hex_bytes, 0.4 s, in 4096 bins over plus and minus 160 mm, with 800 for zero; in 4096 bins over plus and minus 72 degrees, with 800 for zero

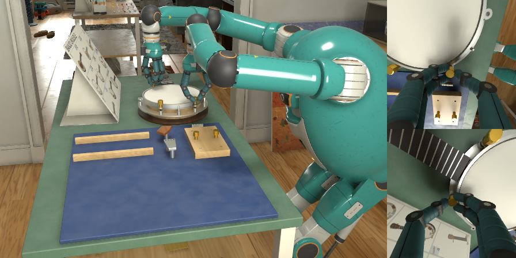R -151 479 1515, -1 100 0, 69 1 -72, 7, tips 0 -13 145, 12 12 146, -12 10 145. L 8 480 1340, -1 100 -1, 98 1 19, 7, tips 0 13 145, 12 -13 146, -12 -10 146. Base. Camera 568, 0 41 91, 100 0 0

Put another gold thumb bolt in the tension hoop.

8107F780080F807D03F2580076083980087282D80085081D7F07EF8027FF80DD03F3080089284080077C8348007A1822800800800
